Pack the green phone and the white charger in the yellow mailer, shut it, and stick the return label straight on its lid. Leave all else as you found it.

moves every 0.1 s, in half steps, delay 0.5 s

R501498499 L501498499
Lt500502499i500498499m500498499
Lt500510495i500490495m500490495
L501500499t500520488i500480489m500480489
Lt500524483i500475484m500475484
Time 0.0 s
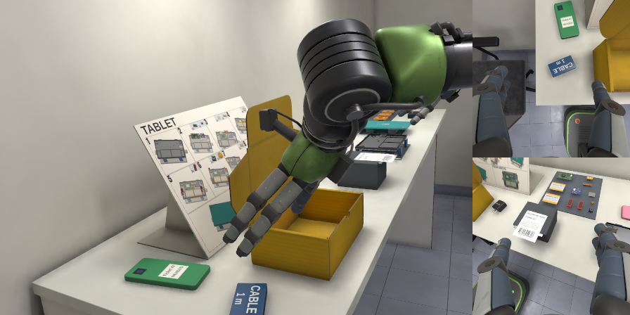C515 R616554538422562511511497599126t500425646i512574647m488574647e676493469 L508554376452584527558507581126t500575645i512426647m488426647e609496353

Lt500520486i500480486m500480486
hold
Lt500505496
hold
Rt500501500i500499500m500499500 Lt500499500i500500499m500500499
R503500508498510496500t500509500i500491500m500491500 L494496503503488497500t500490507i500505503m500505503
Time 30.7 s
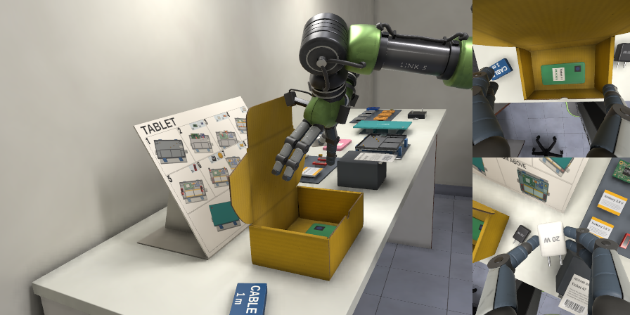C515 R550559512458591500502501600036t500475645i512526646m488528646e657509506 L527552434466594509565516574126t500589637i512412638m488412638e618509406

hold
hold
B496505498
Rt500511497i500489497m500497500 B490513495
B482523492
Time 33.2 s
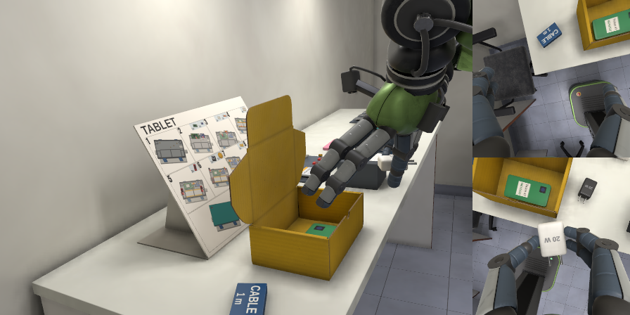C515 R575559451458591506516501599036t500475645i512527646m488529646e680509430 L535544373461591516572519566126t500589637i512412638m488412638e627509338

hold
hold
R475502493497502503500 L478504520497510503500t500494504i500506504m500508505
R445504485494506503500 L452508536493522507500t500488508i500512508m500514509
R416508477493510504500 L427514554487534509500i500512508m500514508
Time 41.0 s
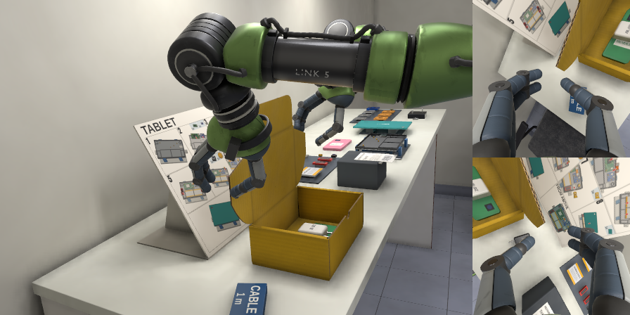C515 R540551493442581499445461574052t500465645i512534646m488534647e634503458 L490551407471581551591539489029t500524646i512478647m488477646e573502353

R479502457t500504500m500496500 L528502539
R478502458t500503501i500496501m500496501 L525502539
R483502467t500501500i500499500m500499500 L520500531
Rt500508498i500494499m500494499
Rt500502499i500498499m500498499 L505498506
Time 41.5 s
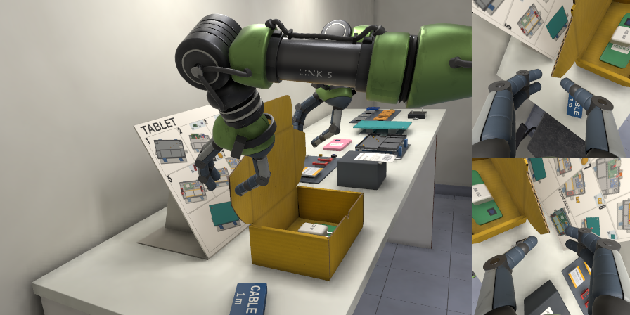C515 R537552488442582499445461574040t500471645i512528646m488528646e633503456 L493552412471581551591539489029t500524646i512478647m488477646e574503355

Rt500507498i500493498m500494498
Rt500500501i500499500m500499500
Rt500505499i500496499m500496499
Rt500496502i500503502m500502502
Ri500503501
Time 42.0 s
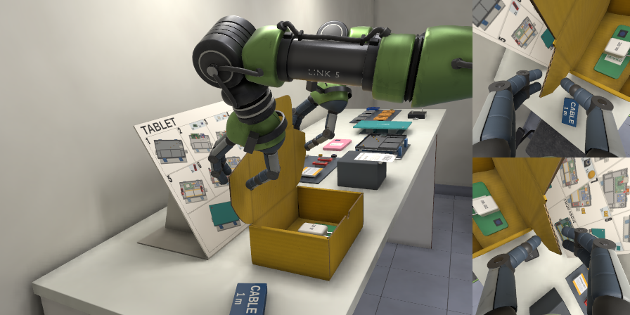C515 R533552482442582499445461574028t500478644i512522646m488523646e632503455 L497552418471581551591539489029t500524646i512478647m488477646e576503356

R503498497m500503501 L503498497
hold
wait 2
Rt500505500i500496500m500496500 Lt500496500i500504500m500504500
Ri500495500 Lt500495500i500505500
Rt500506500m500496500 Lt500495500i500505500m500505500
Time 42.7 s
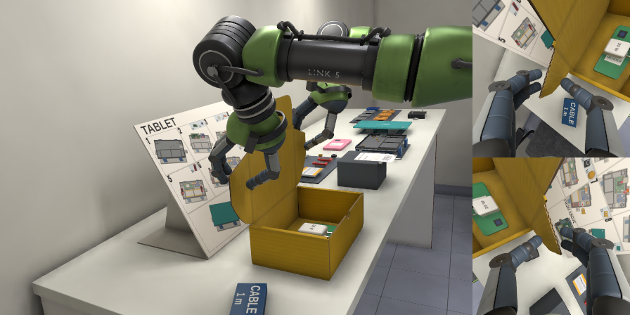C515 R534552482442581499445461574030t500476646i512523647m488523646e633503454 L497552418471581551591539489029t500524646i512478647m488477646e576503356

Rt500506500i500495500m500496500 Lt500495500i500505500m500505500
Rt500506500i500495500m500496500 Lt500495500i500505500m500504500
Rt500506500i500495500m500496500 Lt500495500i500505500m500505500
Rt500506500i500495500m500496500 Lt500495500i500505500m500505500
Rt500506500i500495500m500496500 Lt500495500i500505500
Rt500506500i500495500m500496500 Lt500495500i500505500m500505500
Rt500501500i500495500m500495500 Lt500495500i500506500m500505500
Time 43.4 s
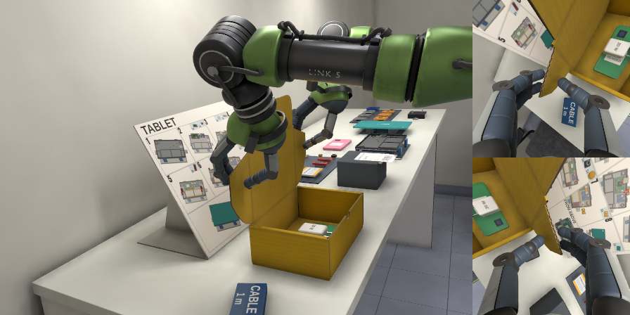C515 R534552482442581499445461574018t500483646i512517647m488518646e633503454 L497552418471581551591539489018t500518646i512483647m488483646e576503356

Ri500495500m500500501 Lt500495500i500506500m500501500
Ri500495500m500500499 Lt500499499i500501499m500502499
Rt500506498i500498499m500497499 Lt500493496i500504497m500506497
Rt500512495i500495497m500492497 Lt500488493i500509495m500512495
Rt500517492i500491495m500488496 Lt500484492i500512494m500514494
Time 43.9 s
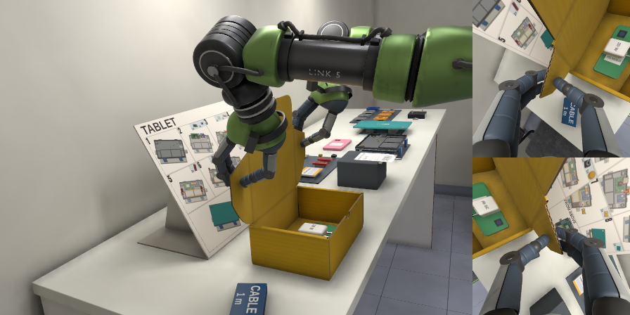C515 R534552482442581499445461574005t500490646i512510647m488514647e633503454 L497552418471581551591539489005t500511646i512490647m488487647e576503356

Rt500517492i500489495m500487495 Lt500486493i500511495
R504498499500502500500i500489495 L503498497501498499500m500512495
R507498496493512498500t500515493 L506498497502486493500
R510498493486526499500t500514493 L512498495506474486500
R512498492480536499500 L514498495508464482500
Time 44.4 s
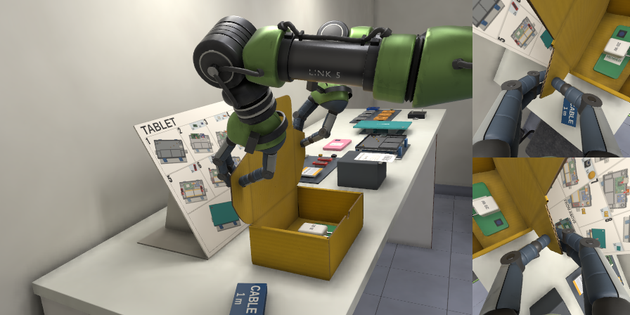C515 R534552482442581499445462574001t500492645i512507646m488512647e633503454 L497552418471581551591539489000t500508644i512493646m488489646e576503356

R513498491479538498500 L516498494509462481500
R513496491479538498500 L514496495509460481500
R513498491477540499500 L514498495509460481500
R513500488477540502500m500486494 L517500495512460481500
R513500485477540502500 L520500495513460482500i500507496m500514494
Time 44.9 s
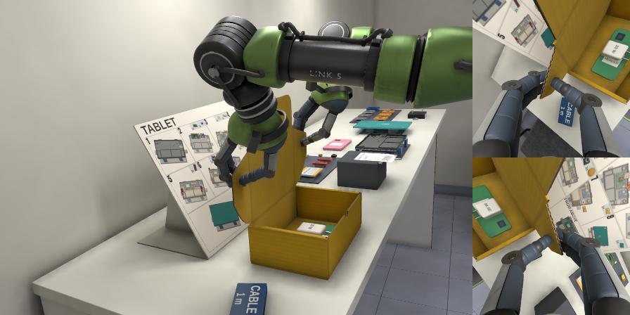C515 R534553482443582500452466581000t500493645i512507646m488512646e635504454 L498552417471582549594534499000t500508644i512493646m488489646e578504355

R518500481477540505500 L526500495516460482500
R516500479477540508500 L528500496518462484500
R518502478478540509500 L530502497519462485500
R517502477480538510500 L528502498520460487500
R515504472480538513500 L531502501522460488500
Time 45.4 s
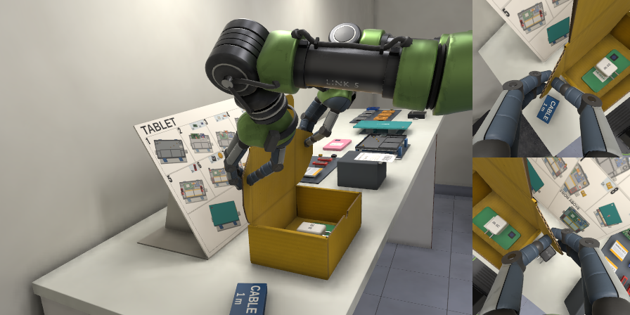C515 R537553479444583504479481596000t500493645i512505646m488513647e640506451 L501552417469583546594519530000t500508644i512495645m488488646e583506352

R513504469479540516500 L532504503524460491500
R511506468481540518500 L534506507524462494500
R510506469482540516500 L532506508523462495500
R506504468485538516500 L531504513521460497500
R503506468488540519500 L529504514523460498500
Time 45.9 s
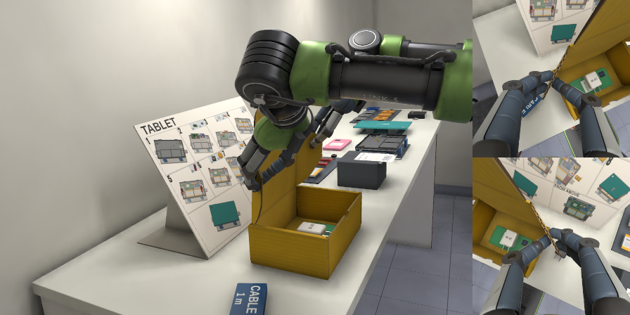C515 R540553475442581507509497600000t500493645i512505645m488512646e651509445 L507553416464581546581502558000t500508644i512495645m488489646e594509347

R500508467492538521500 L528506515522462504500
R504512469498534524500 L531512513522466509500
R514518471507522529500 L532518503522478521500i500508497m500510496
R524526476517508533500m500490496 L534526493518492532500
R529532481527498535500 L532532484515502540500
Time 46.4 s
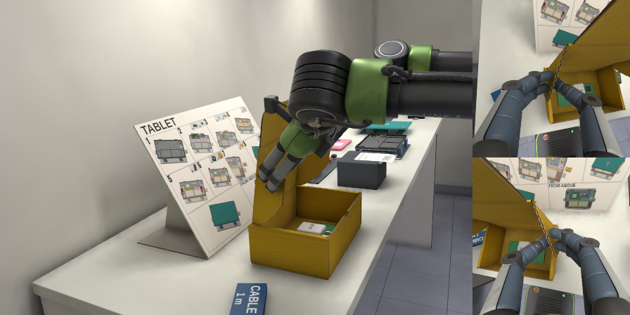C515 R542554468436576516538513591000t500493645i512505646m488511645e663510438 L513554418454575547559487579000t500508644i512494645m488490645e609510342

R529536484531492534500 L530536483514508544500
R529538487533490533500 L526540484514512544500
R526540487531488531500 L525542485512512543500
R525542488531488534500 L522542485512512543500
R520544490528490537500 L519544488515510543500i500510496m500508497
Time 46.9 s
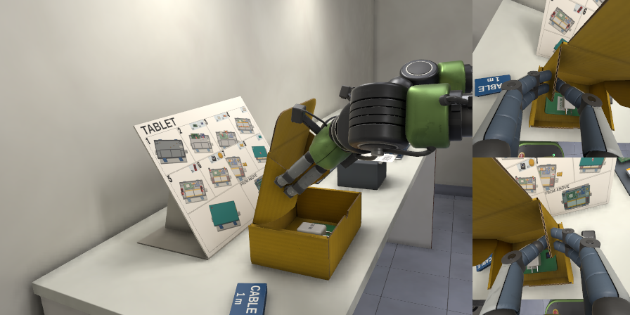C515 R544558462426561530551520584000t500493645i512507646m488509645e675510434 L519558419436561548546480586000t500508644i512493645m488492645e621510335

R519542491525494536500i500488494m500492497 L516544491517508542500
R516536494523496534500 L514538492517504536500
R510522496517498522500 L509524495512502525500
L506510497
hold
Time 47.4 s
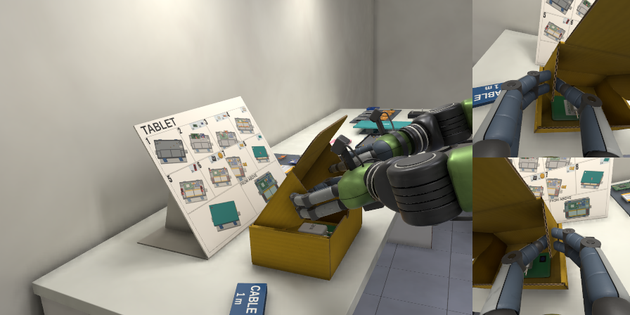C515 R549566460412532536541511591000t500493645i512507646m488509645e677509433 L524566415425532558557489581000t500507644i512493645m488492645e623509335

R500496497
hold
Rt500510495i500491497m500494498
R500496497t500504498i500497499m500498499
R503496497t500499500i500501500m500501500
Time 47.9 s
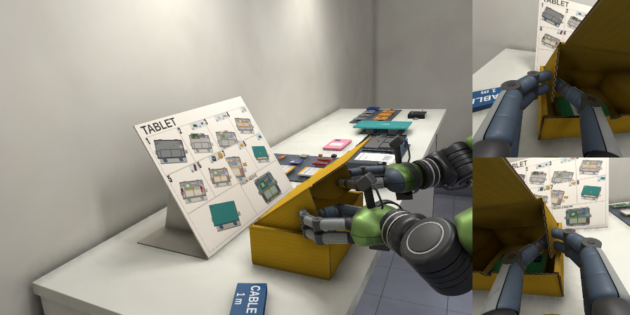C515 R552572459408512537538506592000t500493645i512507645m488509645e672510435 L526572414422512561561493579000t500507644i512493645m488492645e617510337

R504496496t500498500i500502500m500502500
Rt500497500i500503500m500503500
R504496496t500496500i500503500m500504500
R509496495t500489500i500510500m500510500
R532494487m500509501
R556490478500498497500i500506500m500506501
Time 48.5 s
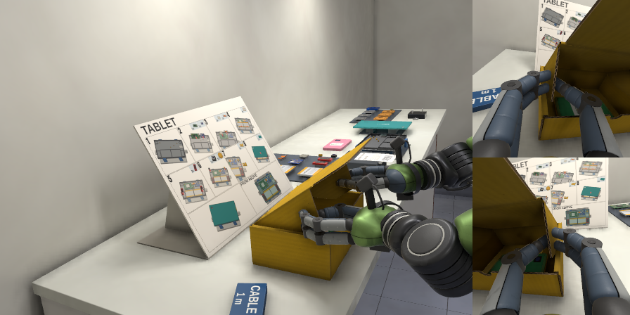C515 R552572459408512537538506592002t500492645i512509646m488511645e672510435 L526572414422512561561493579000t500507644i512493645m488492645e618510337

R560488477501490480500m500501501
R547484484505482461500
R530482494506478448500
R521484499510476442500
R516486499510474440500
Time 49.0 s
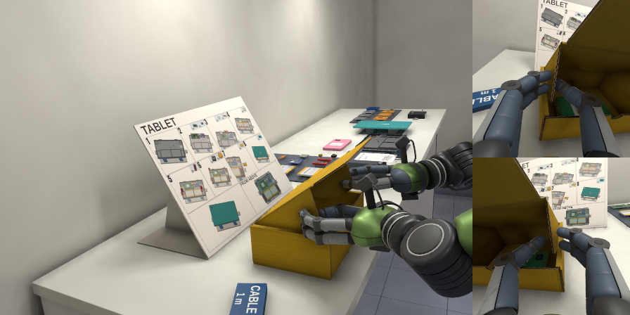C515 R557571457408512536537506593022t500481645i512519646m488520646e677509433 L526572414422511561561493579000t500507644i512493645m488492645e618510337

R516486496511468438500
R519482491512464440500
R523478484512458442500
R525470471516454447500
R527464459520450451500
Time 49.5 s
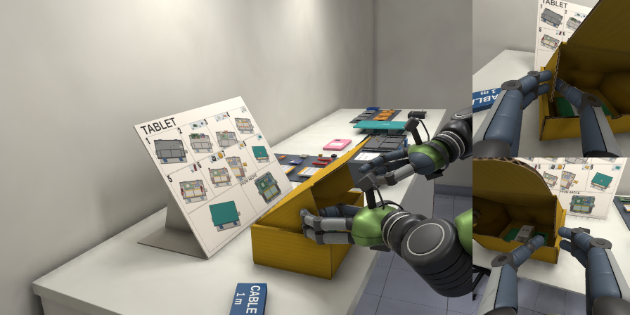C515 R564568454415548520517489598022t500480645i512519646m488520646e688507427 L526572414422511561561493579000t500508644i512493645m488492645e617510337

R524450440526448460500
R520438424533448467500
R499424419541448479500 Lt500486493i500510496m500508498
R474418424546448488500
R450422437550450498500
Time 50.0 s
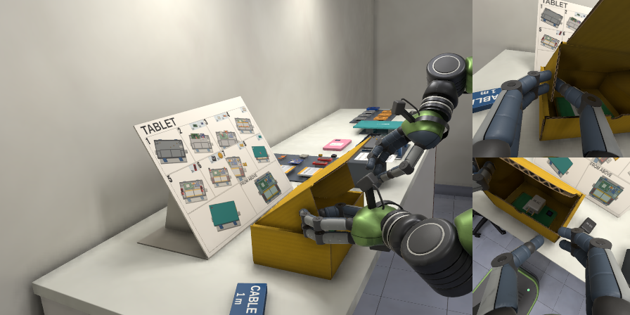C515 R569563449435576505481478596022t500480645i512519646m488520646e681509430 L526572414422511561561493579000t500508644i512493645m488492645e617510337

R437434452552454506500
R439456463553462514500
R452476471550468516500
R464502484538478514500
R467522500521488508500
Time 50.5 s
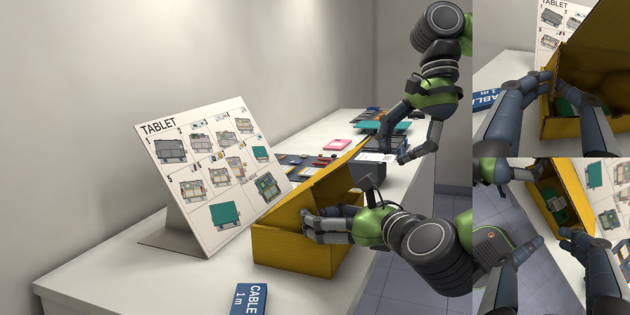C515 R567548434445583508443456570022t500480645i512519646m488520646e672510437 L526572414422511561561493579000t500507644i512493645m488492645e617510337

R480538508
R494546503
R510552496497500497500
R514556492495500494500
R513558493495500491500
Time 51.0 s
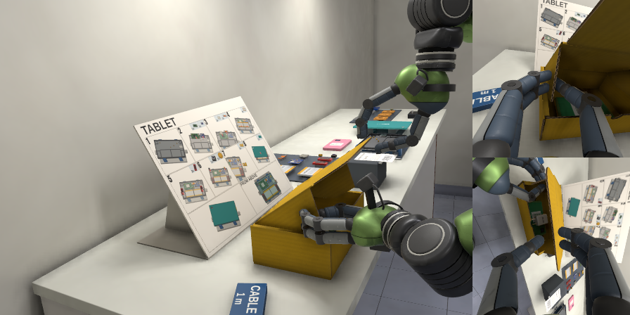C515 R556543429435573521436432537022t500480645i512519646m488520646e664510437 L526572414422511561561493579000t500508644i512493645m488492645e618510337

R506558497495500491500i500500501
R501544501m500497500
hold
R500512500m500495500
Rm500494499
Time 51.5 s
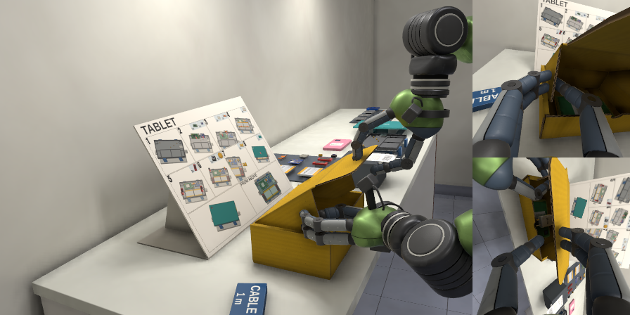C515 R556555428437575520435435538024t500480645i512520646m488521647e664510437 L526572414422512561561493579000t500508644i512494645m488491646e617510337

Rm500493499
Rm500492499
Rt500501500i500497499m500494499 Lt500487493i500508497
R503496500497500497500t500504501i500494500m500493500 Lt500494498i500504499m500504499
R503486500496500496500 L503496497t500501500i500499500m500499500
